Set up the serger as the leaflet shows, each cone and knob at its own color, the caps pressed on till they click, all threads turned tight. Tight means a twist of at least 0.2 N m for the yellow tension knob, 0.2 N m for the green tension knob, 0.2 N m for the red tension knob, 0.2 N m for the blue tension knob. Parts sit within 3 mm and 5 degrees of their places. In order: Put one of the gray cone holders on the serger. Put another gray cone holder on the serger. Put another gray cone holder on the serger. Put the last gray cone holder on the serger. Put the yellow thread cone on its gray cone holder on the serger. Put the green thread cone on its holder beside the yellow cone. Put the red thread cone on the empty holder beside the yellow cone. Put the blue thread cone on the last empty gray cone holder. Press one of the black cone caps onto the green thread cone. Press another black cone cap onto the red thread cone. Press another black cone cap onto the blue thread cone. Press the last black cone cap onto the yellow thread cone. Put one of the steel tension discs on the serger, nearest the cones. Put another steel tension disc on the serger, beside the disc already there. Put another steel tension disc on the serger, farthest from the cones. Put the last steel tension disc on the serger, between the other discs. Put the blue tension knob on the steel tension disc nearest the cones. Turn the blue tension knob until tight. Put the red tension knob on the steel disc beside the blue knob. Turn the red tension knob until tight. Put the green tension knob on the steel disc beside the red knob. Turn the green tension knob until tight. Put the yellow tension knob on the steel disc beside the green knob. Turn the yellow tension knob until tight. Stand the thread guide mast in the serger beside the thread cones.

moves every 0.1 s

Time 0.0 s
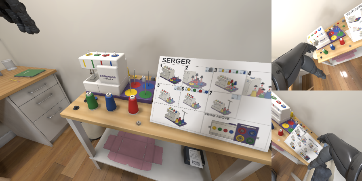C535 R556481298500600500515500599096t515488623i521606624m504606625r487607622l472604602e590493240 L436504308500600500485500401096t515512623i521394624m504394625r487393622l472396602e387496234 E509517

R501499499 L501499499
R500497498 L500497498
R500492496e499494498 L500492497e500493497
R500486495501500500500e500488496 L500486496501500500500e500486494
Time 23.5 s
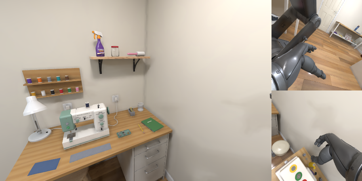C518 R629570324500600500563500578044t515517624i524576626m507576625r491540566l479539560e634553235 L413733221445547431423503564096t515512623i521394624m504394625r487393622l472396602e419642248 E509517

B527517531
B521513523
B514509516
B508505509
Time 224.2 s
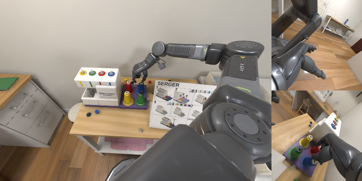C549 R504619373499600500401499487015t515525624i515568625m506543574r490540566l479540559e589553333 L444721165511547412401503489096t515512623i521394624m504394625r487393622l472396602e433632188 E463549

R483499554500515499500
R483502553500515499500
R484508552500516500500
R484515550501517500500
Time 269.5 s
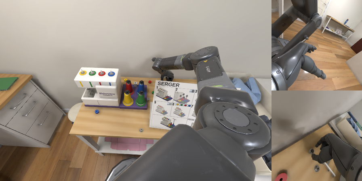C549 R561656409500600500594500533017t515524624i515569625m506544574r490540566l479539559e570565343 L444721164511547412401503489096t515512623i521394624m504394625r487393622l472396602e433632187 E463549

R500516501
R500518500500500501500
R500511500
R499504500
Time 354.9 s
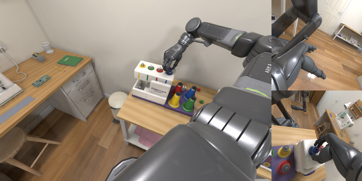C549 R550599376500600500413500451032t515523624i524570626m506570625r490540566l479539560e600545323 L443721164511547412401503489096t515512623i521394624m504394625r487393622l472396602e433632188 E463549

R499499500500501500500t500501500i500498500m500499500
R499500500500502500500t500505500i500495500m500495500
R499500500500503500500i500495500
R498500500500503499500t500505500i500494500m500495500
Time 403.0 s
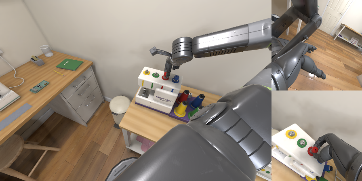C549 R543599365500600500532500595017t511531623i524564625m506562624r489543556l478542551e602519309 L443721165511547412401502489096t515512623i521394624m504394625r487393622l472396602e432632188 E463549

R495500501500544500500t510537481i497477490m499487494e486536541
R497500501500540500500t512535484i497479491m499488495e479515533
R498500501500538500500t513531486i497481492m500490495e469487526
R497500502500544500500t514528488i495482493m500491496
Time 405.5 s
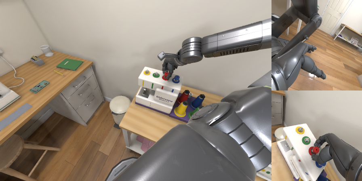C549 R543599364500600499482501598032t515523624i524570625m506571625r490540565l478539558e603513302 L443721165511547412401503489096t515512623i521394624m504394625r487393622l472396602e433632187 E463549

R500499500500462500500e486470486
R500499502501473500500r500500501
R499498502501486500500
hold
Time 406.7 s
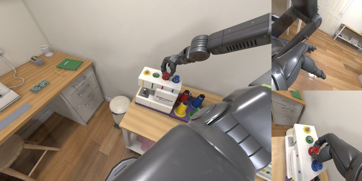C549 R543599365500600500456500590021t515529624i524564625m506565625r490540566l479539559e599505299 L443721165511547412401503489096t515512623i521394624m504394625r487393622l472396602e433632187 E463549

R498500500500506500500t505538482i497482492m499482491
R498500500500519500500t506540480i497481492m499481490r500500497l501500497
R498499500500534500500t506540480i497480492m500480491r500500497
R498499501500545500500l501501498e506527521
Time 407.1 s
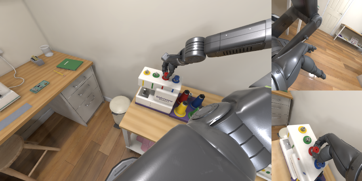C549 R543599365500600500485500599018t515531623i523564625m507564625r490540562l479540556e603511300 L443721165511547412401502489096t515512623i521394624m504394625r487393622l472396602e432632187 E463549

R497499501500552499500r500500497l500500498
R497499501500553499500t506538481i498481493m497481491l500500498
R497499501500547500500t506536484i498483494m496482492r500501497l500500498e490537541
R498499500500541500500t507533486i498485495m497483492r500501497l500501498
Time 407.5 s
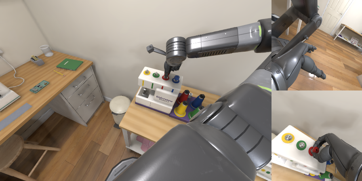C549 R543599365500600500549500587018t513530624i524563625m506564625r490540559l479540553e601525315 L443721165511547412401503489096t515512623i521394624m504394625r487393622l472396602e433632187 E463549

R499499501500540500500t507529488i497487496m499485493l500501498e477508531
R499499501500543500500t507527489i497488496m500487494r500501498l500501498e462479527
R498499501500546499500t505525490i497489496m500488495
R497499501499551499500t504525491i498489496m500489496r500501499l500501499
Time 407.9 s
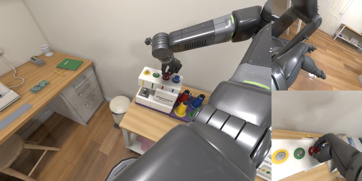C549 R543599365500600501589500546019t515530624i523564625m506564625r490541556l478541551e589521326 L444721165511547412401503489096t515512623i521394624m504394625r487393622l472396602e433632187 E463549

R498499501499554500500i498488496m500488495r500502499
R498499501500541500500t504527489i498486495m499487494
R498499501500520500500m499486494
Rt505530488i498485495m500485493
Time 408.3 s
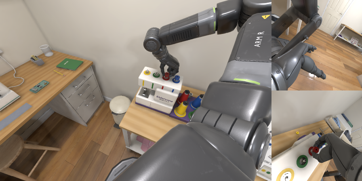C549 R543599364500600500600500502018t515530624i524564625m505563625r490543556l478542551e579518331 L444721164511547412401503489096t515512623i521394624m504394625r487393622l472396602e433632187 E463549

Rt506533486i498483494m500484493
Rt506533485m500484492
Rt503521493i498490497m500490496
R498499501500499500500t500503499i499498499m500498499
R497499501500498500500t500499500i499501500m500501500
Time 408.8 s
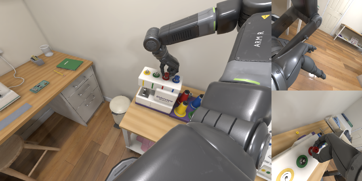C549 R543599364500600500600500502020t515529624i524565625m506565625r490543556l478542551e579518331 L444721164511547412401503489096t515512623i521394624m504394625r487393622l472396602e433632187 E463549

R497499501500497500500t500499500i499501500m500501500
R498499501500489500500t500498500i500502500m500501500
R499499500500470500500t500498500i500502500m500502500
R499500499500454500500t500495500i500504500m500504500r500498502l500499502
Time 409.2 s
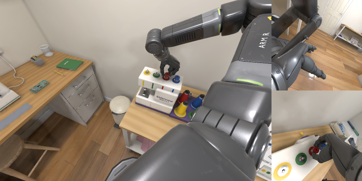C549 R543599365500600500596500528025t515527624i524567625m506568625r490543556l478542551e582518330 L444721164511547412401503489096t515512623i521394624m504394625r487393622l472396602e433632186 E463549

R499500499500451500500m500505499r500499504l501498503
R499500499500454500500m501503500r500497505l501498506
R499499500500457499500m501500500r500499506l500499503e535514474
R499500500500458499500l500500502e528497469
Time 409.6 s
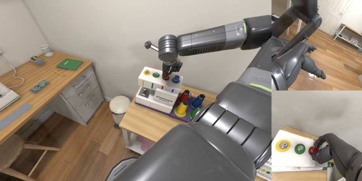C549 R543599364500600500561500579032t515524624i524570625m507571625r490540562l478540556e596526321 L443721164511547412401502489096t515512623i521394624m504394625r487393622l472396602e433632187 E463549

R499499500500460499500r500501503l500500502
R499499499500455500500r500500502
R499499499500449500500r500500502e511466455
R500499499500449500500l500500502
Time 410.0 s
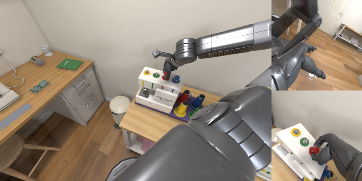C549 R543599364500600500501500600032t515523624i524570625m507570625r490540565l478540558e603517306 L444721165511547412401503489096t515512623i521394624m504394625r487393622l472396602e433632187 E463549

R501499500500454500500
R500499501500459500500
R500499502500472500500l501499501
R499498502
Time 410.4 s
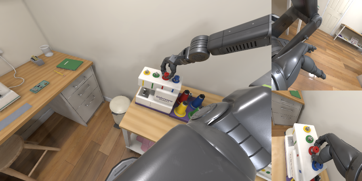C549 R543599364500600500455501589032t515523624i524570625m507570625r490541566l479539560e600506299 L443721165511547412401503489096t515512623i521394624m504394625r487393622l472396602e433632187 E463549

hold
hold
hold
R498500501500501500500t500503500i500495500m500496500
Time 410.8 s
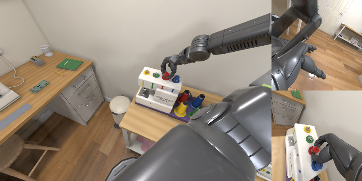C549 R543599364500600500455500589032t515523624i524570625m507570625r490540566l479539560e599505298 L443721165511547412401503489096t515512623i521394624m504394625r487393622l472396602e433632187 E463549

R498500501500502500500t500509500m500495500
R498500501500503500500t500506501i500494500m500495500
R498499501500503500500i500495500m500495500
R498499501500503500500t501506498i499496499m499496499l500500499
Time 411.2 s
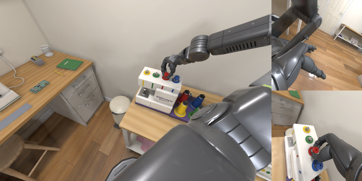C549 R543599365500600500458500591022t515528625i524564626m507565626r490540566l479539560e600507299 L443721165511547412401503489096t515512623i521394624m504394625r487393622l472396602e433632187 E463549

R498500500500505500500t502523491i498489496m499490495r500500498l500500498
R499501499500519500500t505537482i497483493m499483491r500500497l501500497
R498500500500535500500t505539480i497481492m499482491
R498499501500547500500t506538481i497480492m499481491r500500497l501500497e504528525
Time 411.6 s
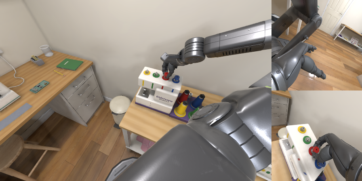C549 R543600364500600500488500599018t515531623i524564625m506564625r491540563l480539557e603512301 L443721165511547412401502489096t515512623i521394624m504394625r487393622l472396602e433632187 E463549

R498499501500553499500r499500497
R498499501500551499500l500500497
R498499501500543499500t505536483i497481493m500483492r500500497e491537538
R498499501500537500500t505533485i497483494m500484493l500500498e488529532
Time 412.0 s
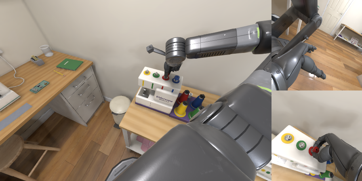C549 R543600364500600500549500587018t514531624i524563625m507564625r490540559l479539554e601526315 L443721165511547412401503489096t515512623i521394624m504394625r487393622l472396602e433632187 E463549

R499499501500536500500t505530487i497485495m499485494r500501497l500501498e476501528
R499499501500540500500t505528488i497486495m498486494e459468525
R498499501499544499500t504526490i498487496m499488495l500501499
R498499501499550499500t503525490i498488496m500489495r500501499l500501499e453473523
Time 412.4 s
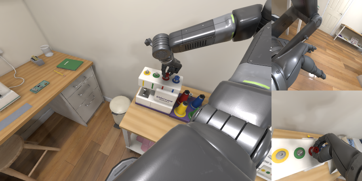C549 R543600365500600500588500547018t515530624i524564625m506564625r490541557l479540552e589520325 L444721165511547412401503489096t515512623i521394624m504394625r487393622l472396602e433632188 E463549

R498499501499553500500l500501499
R498499501500539500500t503525490r500501499l500501499
R498499500500519500500t503528488i498486494m500487494r499501499l500501499
Rt504531487i498484494m500485493
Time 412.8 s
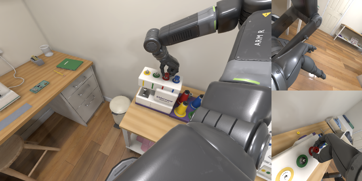C549 R543600364500600501600500505018t514531623i524564625m506564625r490542556l478541551e578517331 L444721164511547412401503489096t515512623i521394624m504394625r487393622l472396602e433632187 E463549

Rt505532486i497483494m499484493r500501500
Rt505534484i497482493m499483492r500501500
hold
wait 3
R498498500500499500500t503521493i498489497m499490496
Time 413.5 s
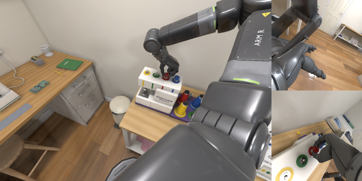C549 R543600364500600500600500505018t515531623i525563625m507564625r490543556l478542551e578516331 L444721164511547412401503489096t515512623i521394624m504394625r487393622l472396602e433632187 E463549

R498498500500498500500t500504499i500498499m500498499
R498498500500497500500t500499500i500501500m500501500
R498498500500494500500t500499500i500501500m500501500
R498499500500477500500t500498500i500501500m500501500
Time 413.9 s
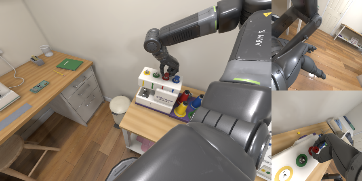C549 R543599364500600500600500510022t515529624i525566625m507566625r490543556l478542551e578516330 L444721164511547412401503489096t515512623i521394624m504394625r487393622l472396602e433632187 E463549

R499499500500459500500t500498500i500502500m500502500
R499499499500448500500t500495500i499505500m500505500r500498502l500499502
R499499499500448500500i499504500m500505500r500497504l500499503e541514473
R499500499500448500500i499502500m500502500r500498507l501498506e535500466
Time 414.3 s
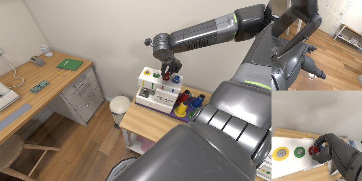C549 R543599364499600500576500565031t515525624i524570625m507571625r490541558l478541552e591520323 L444721165511547412401503489096t515512623i521394624m504394625r487393622l472396602e433632187 E463549

R499500499500449499500m500499500l501500504e529488461
R499498500500448499500r500500503l500500502
R500499500500446499500r500500502l500500502
R500499500500447500500r500500502
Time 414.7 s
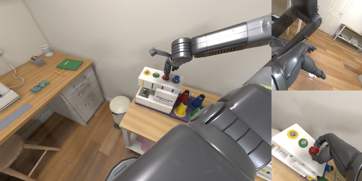C549 R543599364500600500515500599032t515524624i524570625m506570625r490540563l478540557e601515307 L443721165511547412401503489096t515512623i521394624m504394625r487393622l472396602e433632187 E463549

R501500499500449500500t500500501r500500502
R500499500500458500500r500500502l501500501
R499498502500475501500l501500501
hold
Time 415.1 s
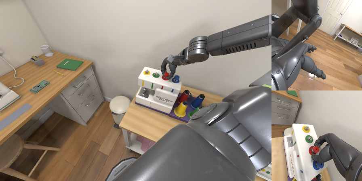C549 R543599364500600500460500592032t515524625i524570625m506570625r490540566l479540558e600506299 L443721165511547412401503489096t515512623i521394624m504394625r487393622l472396602e433632187 E463549

R499499501500498500500l500499501
hold
Rt500502500i500499500m500499500
R498500501500501500500t500506500i500495500m500495500
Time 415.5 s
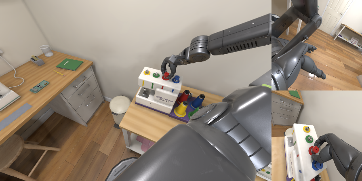C549 R543599364500600500458500591031t515524625i524570625m506570625r490540566l479539559e599505298 L443721165511547412401503489096t515512623i521394624m504394625r487393622l472396602e433632187 E463549

R498500501500502500500
R498500501500503500500t500506500i500495500m500495500
R499499501500503500500i500495500m500501500
R499499500500503500500t501512497i499495499m500494498r500500499
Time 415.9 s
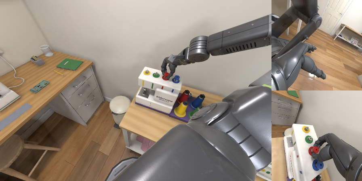C549 R543599364500600500461500592022t515529625i524565626m507566626r490540566l478539559e600506299 L443721165511547412401503489096t515512623i521394624m504394625r487393622l472396602e433632187 E463549

R499499500500504500500t503528489i498488496m499487494r500500497l501501498
R498500500500517500500t505538481i497482492m499481491
R498500501500535500500t505534484i497482493m499483492r500500497l501500497
R497499501500549500500t505534484i497481493m499482493r500500497l500500498e503529528
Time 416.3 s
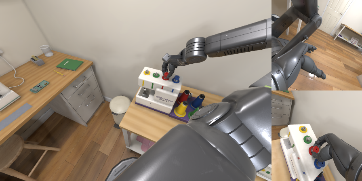C549 R543600364500600500483500599018t514532624i524565625m506565625r490540563l479539557e603512301 L443721165511547412401503489096t515512623i521394624m504394625r487393622l472396602e433632187 E463549

R497499502500555499500t506536482i497480493m499481492r500500497l500500498
R498499502500553499500t506536483r500500497l500500498
R498499501500547500500t505534485i496482494m500483493r500500497l501501498e488536540
R499499501500541500500t506531487i496485495m500485494l501501498e482522534
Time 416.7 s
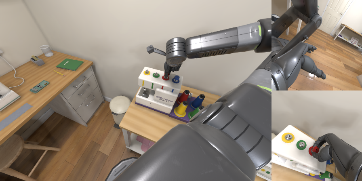C549 R543600364500600500549500587018t514531624i525563625m506564625r490540560l479540554e600525316 L443721165511547412401503489096t515512623i521394624m504394625r487393622l472396602e433632187 E463549

R500499501500542499500t505527489i497487495m499487495r500501497l500501498e468491530
R499499501500547499500t505524491i498488496m499489496l500500498e456473528
R498499501500551499500t503521493i498490497m500492497l500501498
R498499501500555500500t502520493i498491497m500493497r500501499l500501499
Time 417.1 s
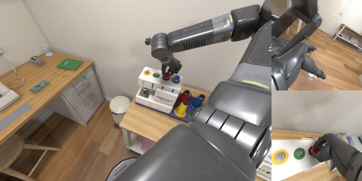C549 R543599364500600500590500543019t515530624i524564625m506564625r490541557l479541552e586520327 L444721165511547412401503489096t515512623i521394624m504394625r487393622l472396602e433632187 E463549

R499499501500546500500
R499499500499527500500t503523492i498489496m500491496r499502499
R499499500t504527489i498486495m500488495
Rt505531487i498484494m500486494
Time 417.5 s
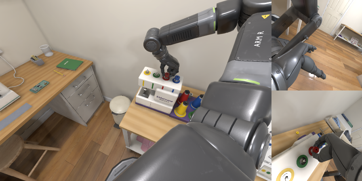C549 R543600364500600500600500502019t514530624i523564625m506564625r490543556l478542551e579518331 L444721164511547412401503489096t515512623i521394624m504394625r487393622l472396602e433632187 E463549

R499499500500500500500t505533486i498483494m500485494
Rt504527489i498486495m500488495
R499499500500499500500t501511497i499495498m500495498
R498499500500498500500t500499500i499501500m499500500
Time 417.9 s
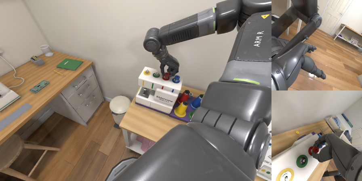C549 R543600364500600500600500503020t515530624i524564625m506564625r490543556l478542551e578518331 L444721164511547412401503489096t515512623i521394624m504394625r487393622l472396602e433632187 E463549

R498499500500497500500t500499500i499501500m499501500
R498499500500495500500t500498500i499502500m500502500
R499499500500478500500t500498500i500502500m500502500
R499499500500459500500t500495500i500505500m500505500r500499501l500500501
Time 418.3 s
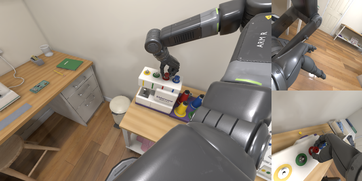C549 R543599364500600500598500522025t515527624i524567625m506567625r490543556l478542551e580518330 L444721164511547412401503489096t515512623i521394624m504394625r487393622l472396602e433632187 E463549

R499499499500449500500m500505500r500498504
R500499499500447500500i500502500m501502500r500499503l501498505e542517474
R499500499500450500500r500499507l500499503e539512470
R499500499500454500500l501497504e532500466
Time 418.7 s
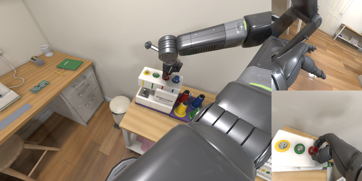C549 R543600364499600499561501580032t515524624i524570625m507570625r490541562l478540555e595523321 L443721164511547412401502489096t515512623i521394624m504394625r487393622l472396602e433632187 E463549

R498499500501456500500l501498503
R499499500501452499500r500500502l501499503e516473458
R500499500500447499500r500500502
R501499500500449500500
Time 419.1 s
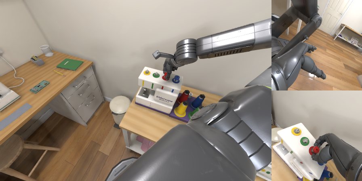C549 R543600364500600500498500600032t515523624i524570625m507570625r490540566l479539558e603516306 L443721165511547412401503489096t515512623i521394624m504394625r487393622l472396602e433632187 E463549

R501499500499453500500l500501501
R500499501500461500500e484468486
R499498502501477500500l500500501
R498498502501491501500
